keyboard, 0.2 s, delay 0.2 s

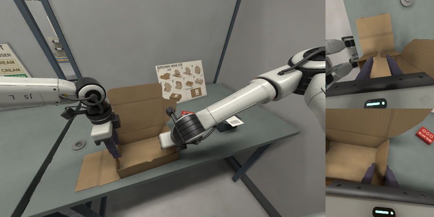R 31 436 316, -15 88 45, 95 0 32, 36. L -187 389 260, 1 100 2, -30 -2 96, 50. Base. Camera 1274, 0 59 81, 100 0 0

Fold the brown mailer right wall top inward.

R> d2 r1 w1 x36
